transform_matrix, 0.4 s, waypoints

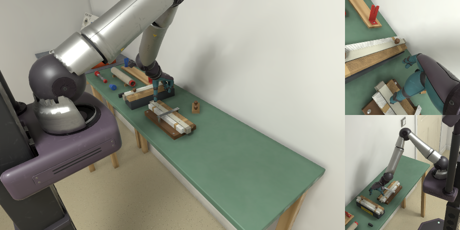R 517 257 76, 0 0 -100, 94 35 0, 95, tips 15 -10 124, 22 105 125, 5 96 126, -10 40 66, -21 39 60. Base. Camera -29 -531 594, 50 66 -56, 77 -63 -5
matrix: -0.346 0.938 0.005 0.517 0.938 0.346 0.002 0.257 0.000 0.005 -1.000 0.076; gripper: 0.095; thumb: 0.015 -0.010 0.124; index: 0.022 0.105 0.125; middle: 0.005 0.096 0.126; ring: -0.010 0.040 0.066; little: -0.021 0.039 0.060
base: 0.000 0.000 0.000

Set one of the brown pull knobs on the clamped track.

matrix: -0.387 0.922 0.004 0.522 0.922 0.387 0.001 0.253 0.000 0.004 -1.000 0.076; gripper: 0.087; thumb: 0.015 -0.001 0.124; index: 0.023 0.090 0.125; middle: 0.006 0.092 0.125; little: -0.021 0.039 0.059
